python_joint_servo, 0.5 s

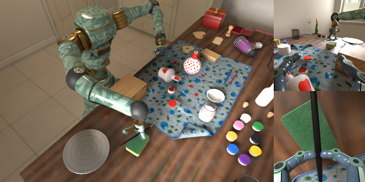R joints 109 35 -113 55 107 -79 -145, 543 -254 807, 0 1 -100, -95 31 0, 4, tips 0 -9 84, 0 6 84. L joints 119 83 -133 131 -119 -20 -75, 395 136 903, 59 -81 0, -81 -59 0, 54, tips 0 32 97, 0 -32 97. Torso joints 228. Camera 751 -527 1463, -41 52 -75, 79 62 0
right.servo_j([1.901, 0.616, -1.979, 0.968, 1.867, -1.386, -2.527])
right.gripper.move(0.004)
right.move_thumb(0.000, -0.009, 0.084)
right.move_index(0.000, 0.006, 0.084)
left.servo_j([2.082, 1.451, -2.317, 2.279, -2.085, -0.346, -1.313])
left.gripper.move(0.054)
left.move_thumb(0.000, 0.032, 0.097)
left.move_index(0.000, -0.032, 0.097)
torso.move(0.228)

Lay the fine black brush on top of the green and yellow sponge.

right.servo_j([1.879, 0.622, -1.969, 0.910, 1.862, -1.389, -2.586])
right.gripper.move(0.000)
right.move_thumb(0.000, -0.005, 0.082)
right.move_index(0.000, -0.001, 0.080)
left.move_thumb(0.000, 0.033, 0.097)
